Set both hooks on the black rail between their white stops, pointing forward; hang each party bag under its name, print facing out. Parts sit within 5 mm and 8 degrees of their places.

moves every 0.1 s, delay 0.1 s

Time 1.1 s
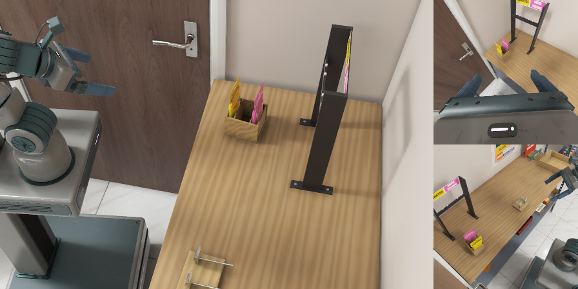C551 R440693447563565542555501416110e334678470

hold
Re502499504
Re506497510
Re510496515
Re509497513
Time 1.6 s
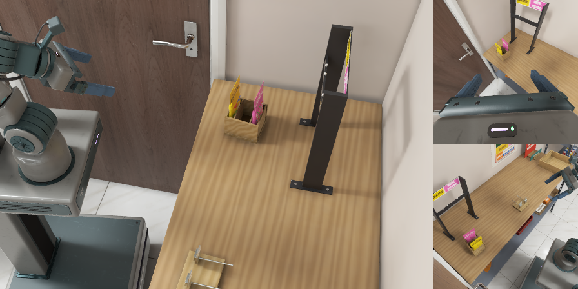C551 R440693447563565542555501416110e335678472

hold
hold
hold
R500500500 B505500496
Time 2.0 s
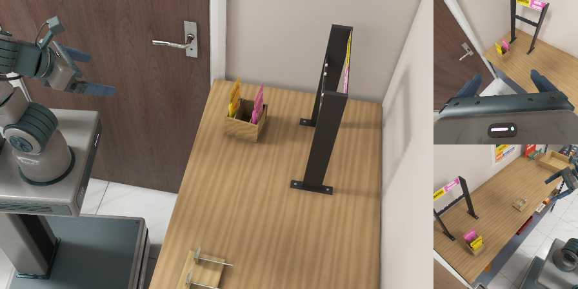C551 R440693447563565542555501416110e338677476

B518500488
B534499477
R504501499 B548499468
B556498462
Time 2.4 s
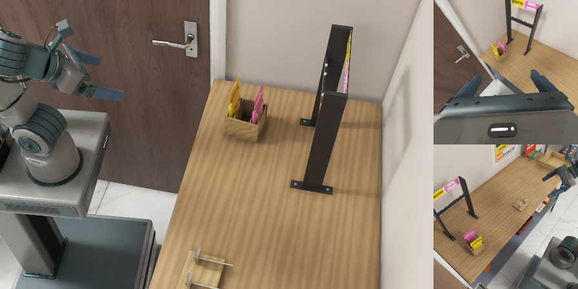C551 R448693443565565539551501414110e345677476

B558498461
B555498463
B546499470
B533499479
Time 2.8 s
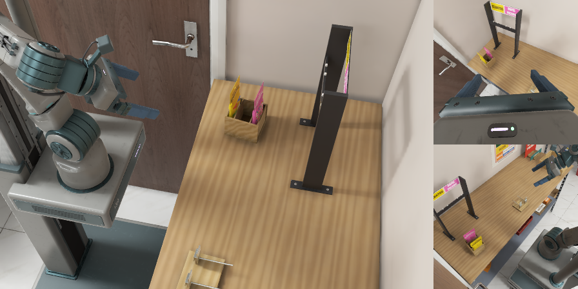C551 R468693431568565532541501409110e368677475

B517500489
hold
hold
hold
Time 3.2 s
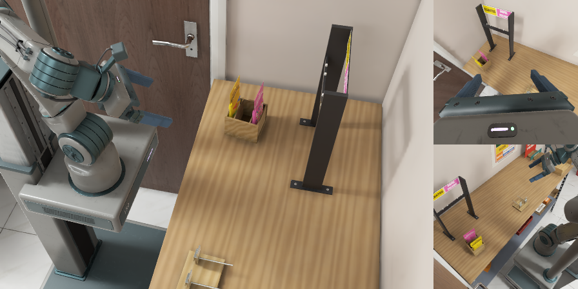C551 R473693427569565530539501408110e378677474

hold
hold
hold
R502508497500502503494
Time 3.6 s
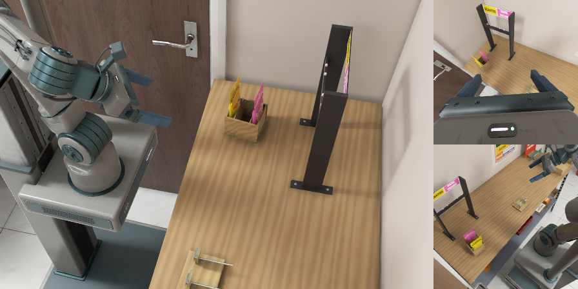C551 R473693428569565530539501408110e377677474

R506519493499503507481
R510531488499506511500
R511539484499508514485
R512545483499509517500
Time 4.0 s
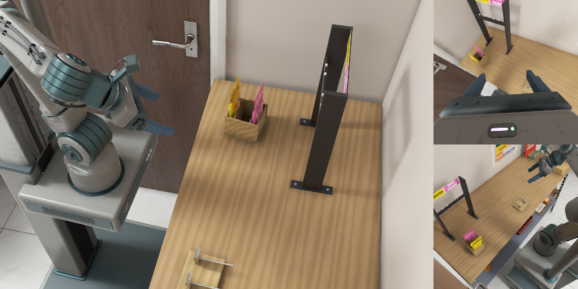C551 R476702424563573525533505406078e381676474

R513547482498509517486
R513548482498509517500
R512547482499509518486
R512546482499509518500
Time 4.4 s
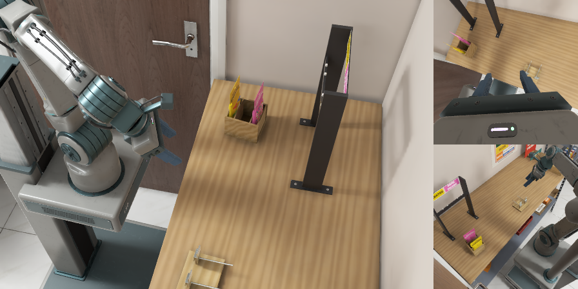C551 R481722416546587517518509402049e392672471

R513546481498509518500
R512546482498509517500
R512546483498509517500
R511546483498509517500
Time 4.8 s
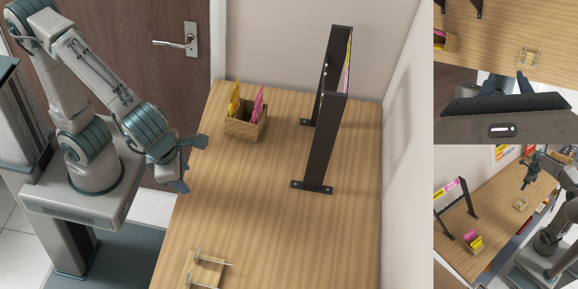C551 R486741409524596511503511401048e408669463

R511545483498509518497
R512545483498509518497
R512545483498509517500
R512545483498509517500
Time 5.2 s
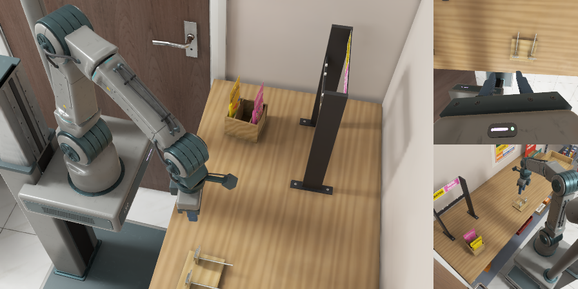C551 R490760401500600508487508401045e426669452

R511543484498509517500
R508542486498508515500
R504538490499506512500
R500529494499504507500
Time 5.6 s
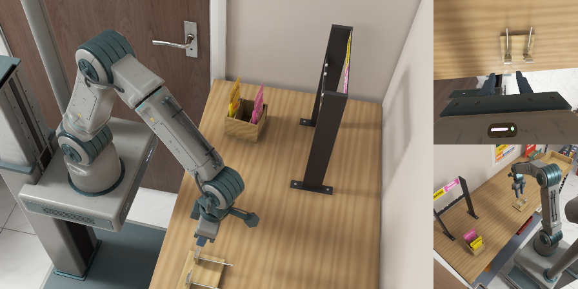C551 R495778395479597507475502403045e447676441

R499519498
R498510500
R499505501
R500502500
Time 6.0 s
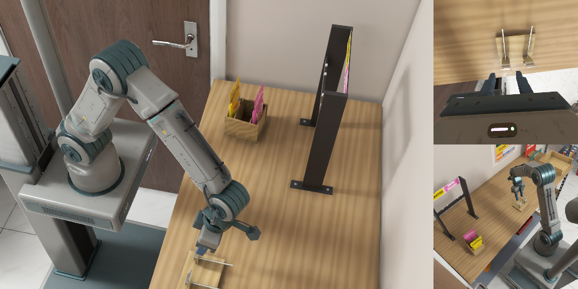C551 R494785394475596507472500404045e454680437

R500501500
hold
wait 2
R497510501
R495519501500500499500
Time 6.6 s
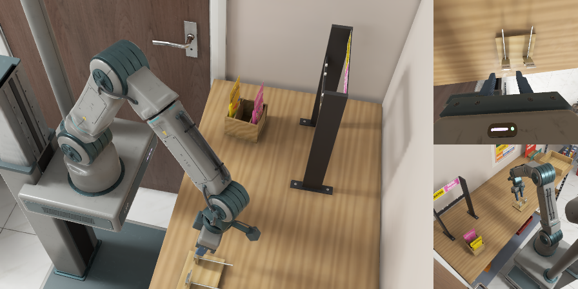C551 R494785394475597507472500404045e454680437

R494525501
R495524501499500499491
R495520501
R496514501
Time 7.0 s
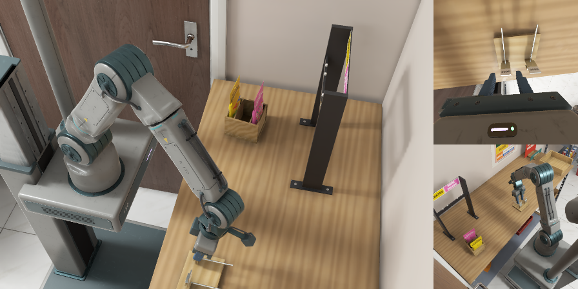C551 R492794395476597507472500404043e457682435

R498507500
R499503500
hold
R500500500500500500464
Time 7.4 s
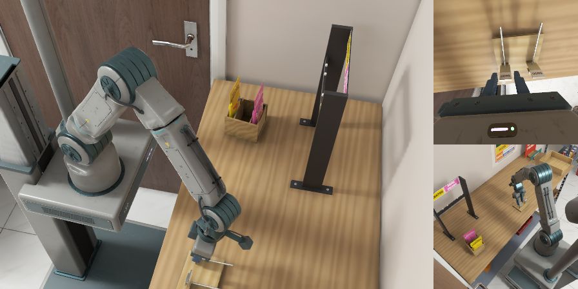C551 R491798395476597507472500404036e458682435

hold
hold
hold
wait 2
R500490500
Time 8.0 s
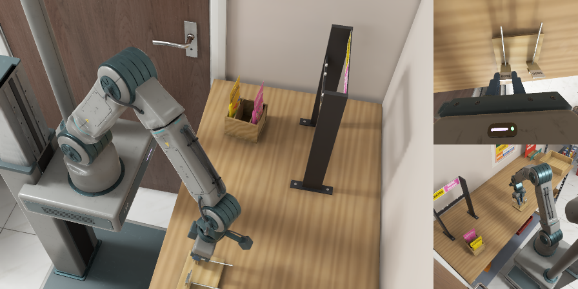C551 R491798395476597507472500404025e458682435

R500479501
R501469502
R504466504501499500500
R509469510501492500500
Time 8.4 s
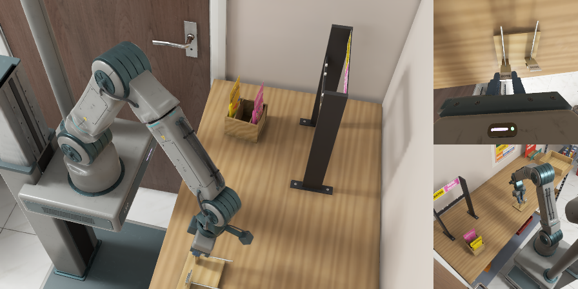C551 R491791395476597506472500404025e454680437

R514475517500483500500
R519481525500476500500
R524485531500473500500
R526488533500472501500
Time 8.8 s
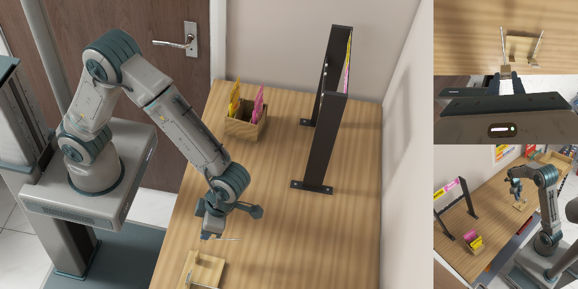C551 R497780402476597502493500400025e450677443

R526487533500472501500
R526486533501472500500
R526486533501472500500
R526486533500471500500
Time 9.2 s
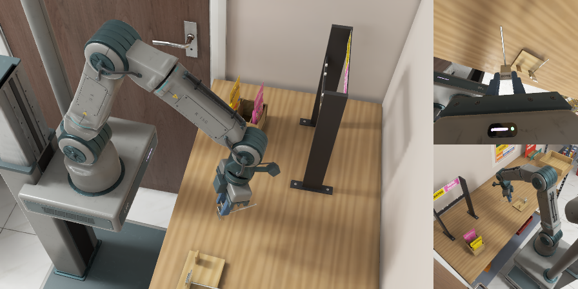C551 R508774415476597492533500406025e450676448

R526486533500471500500
R525485533500472500500
R525485533501472500500
R526485533501472500500
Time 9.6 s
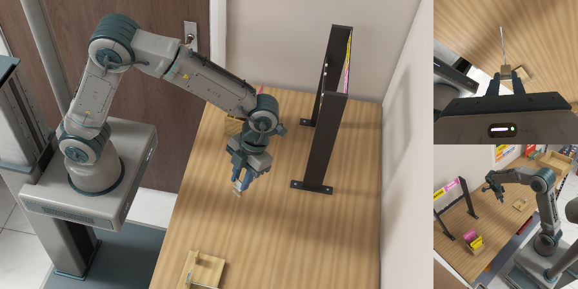C551 R518768429481597483568500427025e451676453

R525484533500472500500
R525483533500472500500
R524483533500472500500
R524483534500471500500
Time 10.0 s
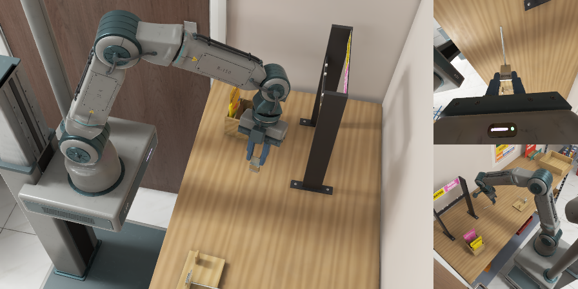C551 R529761443490597477592500460025e453676456

R524482534500471500500e506503503
R524482534501472500500
R524482533501472500500
R523481534500472500500
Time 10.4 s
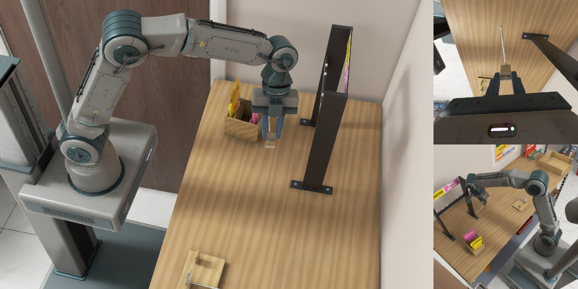C551 R539754457499597475600501501025e455677458

R522480535500472499500
R522481534500472500500
R522480534500471500500
R522480535500471500500
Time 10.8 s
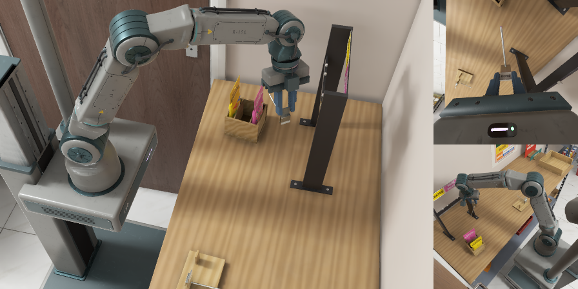C551 R549746471510597476591501540025e460680461

R521479535501472500500
R521479535501472500500
R520479535500472500500
R519478536500471500500
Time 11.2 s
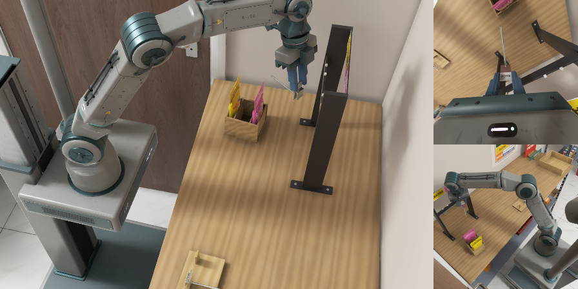C551 R558737485518597483567501574025e466683463

R519479535500472500500
R521483530500474499500
R522488525500477499500
R519495515500486500500
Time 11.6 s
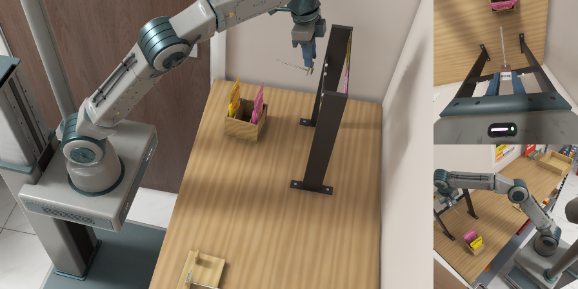C551 R566728499523597491533501594025e475690469

R515501505
R510504500
R505502499
R502501500
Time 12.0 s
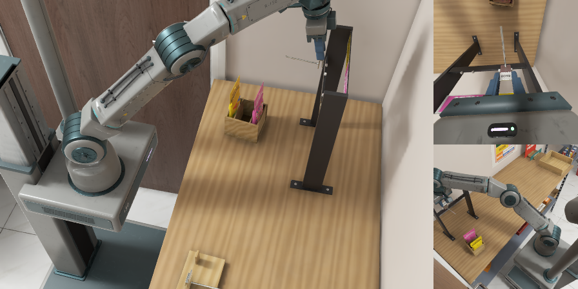C551 R573728503524597494521501598025e482697473

R501500500
hold
hold
hold
R502501498501500499500
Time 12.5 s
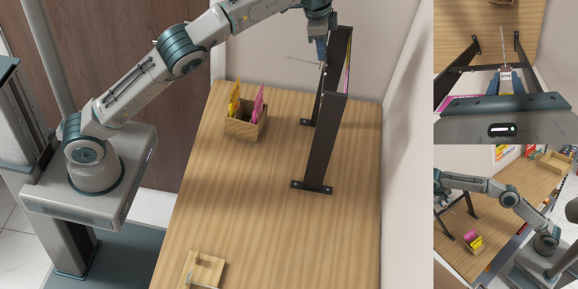C551 R573728503524597494522501598025e483698473

R504503496
R505505496
R506508498
R505508499
